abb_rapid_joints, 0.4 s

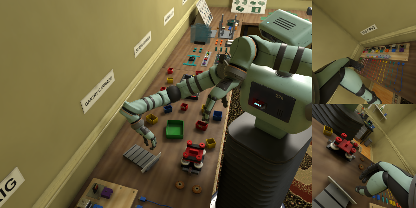R joints 42 48 -12 71 135 -129 -38, 494 -334 141, 0 0 -100, -17 99 0, 16, tips 13 25 105, 20 54 105, 5 53 106. L joints 140 43 -91 89 131 -98 104, 466 -11 515, 0 1 -100, -100 0 0, 81, tips 13 10 103, 18 -89 104, 3 -90 105. Torso joints 267. Base. Camera 974 327 985, -51 -63 -59, -76 65 -4
T_ROB_R: MoveAbsJ [42.4,48.1,-11.9,71.2,134.6,-128.7,-38.3], vmax, fine, tool0;
T_ROB_R: g_MoveTo 16.2;
T_ROB_R: Set_thumb [12.8,24.6,104.6];
T_ROB_R: Set_index [19.9,53.6,105.0];
T_ROB_R: Set_middle [5.4,53.3,105.5];
T_ROB_L: MoveAbsJ [140.4,43.4,-90.8,88.5,131.1,-97.6,103.6], vmax, fine, tool0;
T_ROB_L: g_MoveTo 80.6;
T_ROB_L: Set_thumb [12.7,10.3,103.3];
T_ROB_L: Set_index [17.8,-89.0,104.3];
T_ROB_L: Set_middle [3.4,-89.5,105.2];
Set_torso [266.7];
Set_base [0.0,0.0,0.0];

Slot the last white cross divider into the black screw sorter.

T_ROB_R: MoveAbsJ [40.2,44.4,-10.6,67.5,128.2,-126.3,-44.6], vmax, fine, tool0;
T_ROB_R: g_MoveTo 16.1;
T_ROB_R: Set_thumb [12.9,24.0,104.3];
T_ROB_R: Set_index [19.9,53.9,104.9];
T_ROB_R: Set_middle [5.4,53.4,105.5];
T_ROB_L: MoveAbsJ [140.4,43.3,-90.8,88.5,131.2,-97.6,103.6], vmax, fine, tool0;
Set_base [0.1,0.0,0.0];
